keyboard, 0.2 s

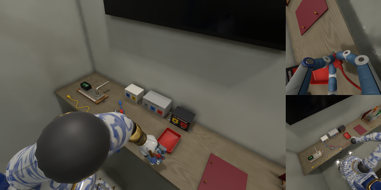R 100 627 294, 63 78 -8, -77 63 9, 9, tips 0 -5 143, 16 6 145, -14 6 144. Base. Camera 705, 2 65 76, 100 -2 0

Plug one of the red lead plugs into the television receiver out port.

> x3
